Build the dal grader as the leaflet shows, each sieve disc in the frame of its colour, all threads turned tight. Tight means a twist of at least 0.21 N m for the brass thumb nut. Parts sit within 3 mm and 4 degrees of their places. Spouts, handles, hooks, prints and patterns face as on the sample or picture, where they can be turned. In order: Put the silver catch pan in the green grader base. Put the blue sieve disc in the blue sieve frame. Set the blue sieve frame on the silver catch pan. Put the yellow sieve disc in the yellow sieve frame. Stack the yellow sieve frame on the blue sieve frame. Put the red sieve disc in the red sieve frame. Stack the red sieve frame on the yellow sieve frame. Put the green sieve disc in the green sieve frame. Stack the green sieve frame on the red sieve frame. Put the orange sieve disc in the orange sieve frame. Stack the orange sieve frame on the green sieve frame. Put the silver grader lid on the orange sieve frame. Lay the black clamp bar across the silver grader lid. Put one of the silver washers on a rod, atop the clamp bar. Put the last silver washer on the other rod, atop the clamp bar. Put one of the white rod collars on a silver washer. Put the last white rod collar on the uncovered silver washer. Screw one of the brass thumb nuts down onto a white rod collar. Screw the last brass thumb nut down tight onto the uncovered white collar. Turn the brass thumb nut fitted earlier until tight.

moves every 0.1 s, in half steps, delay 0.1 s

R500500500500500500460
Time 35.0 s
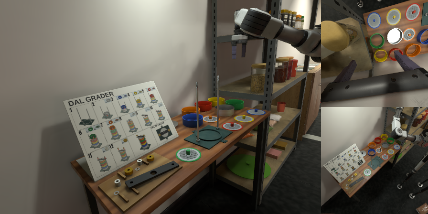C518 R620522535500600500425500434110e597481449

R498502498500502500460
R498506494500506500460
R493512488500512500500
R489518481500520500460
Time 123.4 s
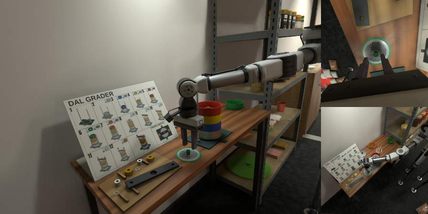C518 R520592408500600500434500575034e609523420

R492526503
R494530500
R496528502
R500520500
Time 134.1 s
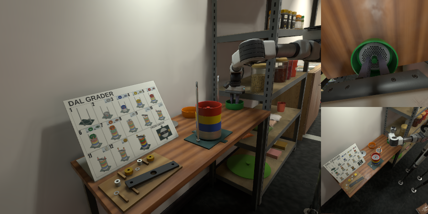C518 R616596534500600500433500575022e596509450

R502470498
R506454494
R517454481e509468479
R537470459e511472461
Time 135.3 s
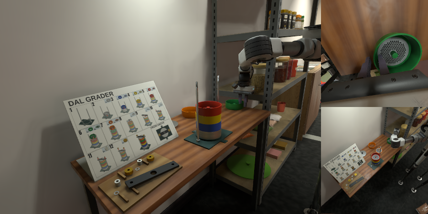C518 R625597524500600500433500575022e598508442

hold
hold
R500500500500500500478
hold
hold
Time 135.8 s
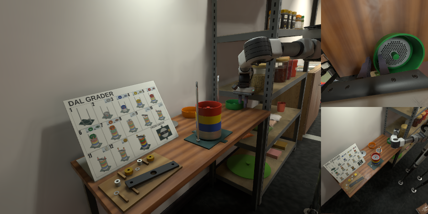C518 R625597524500600500433500575022e598508442

hold
hold
hold
R500494500
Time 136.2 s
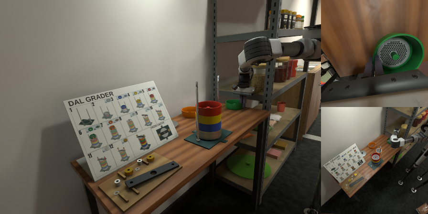C518 R625597524500600500433500575004e598508442

R500482500
R498460500
R498438500
R496418496
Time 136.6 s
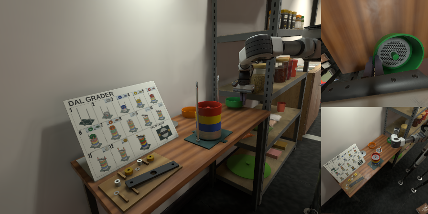C518 R625589524500600500433500575004e599504440

R487402489e522442468
R472400478500498500500e531442454
R460408467500496498500e538452441
R445420456500496498500e544466433
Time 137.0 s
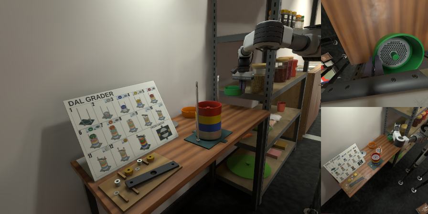C518 R619568519500600500433500574004e606492431

R434434446500496500500e546480433
R428446441500494500500e546488435
R426454437500494500500e544492443
R424456435500494500500e543494447
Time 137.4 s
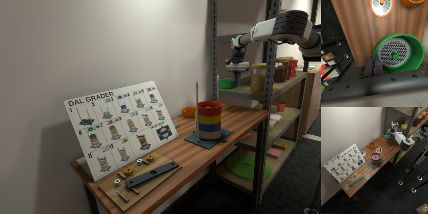C518 R604556507501600501430500571004e616489417

R423458433500494500500e537496457
R423458433e532498466
R425460433498496502500e528496472
R425458431498494502500e525494478
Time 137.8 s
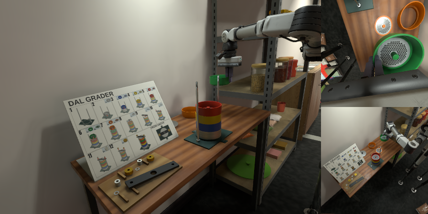C518 R587547492501600501427500569004e623488409

R427458431500494500500e523494480
R429458428500494500500e519494485
R431456428500494502500e515490491
R435456426500494502500e512492493
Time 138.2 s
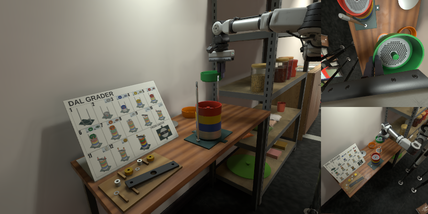C518 R572537477501600501424500565004e627487405

R439456422498494500500e510496493
R442458418498494500500e510492495
R450458413500494500500e512488495
R468462406e521492487
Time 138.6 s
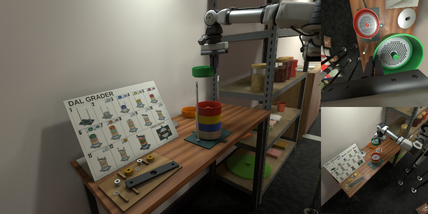C518 R559528459501600501422501562004e629485404

R491472400500496502500e534496474
R506500405498496502500e542508465
R511542419498496500500e538526463
R510580443e528540468
